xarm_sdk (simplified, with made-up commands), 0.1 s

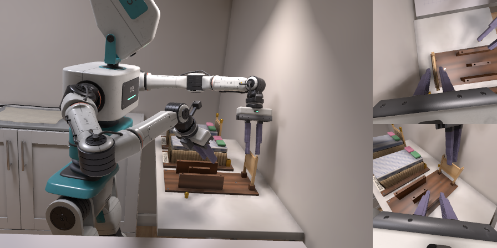R 469 -87 1044, 41 58 -71, 82 -58 1, 32. L 627 30 1049, 8 -33 -94, -97 -24 0, 28. Base. Camera 518 -1215 1473, -12 96 -27, 98 15 10
right.set_servo_cartesian([469.4, -86.6, 1043.9, 179.6, -45.0, 55.1])
right.set_gripper_position(212)
left.set_servo_cartesian([626.9, 30.2, 1048.9, -179.9, -20.2, -76.1])
left.set_gripper_position(187)
base.move(0.0, 0.0, 0.0)

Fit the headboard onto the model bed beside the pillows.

right.set_servo_cartesian([469.2, -86.4, 1044.0, 179.6, -45.0, 55.1])
left.set_servo_cartesian([627.1, 28.2, 1036.9, -179.9, -20.2, -76.1])
base.move(-0.1, 0.0, 0.0)
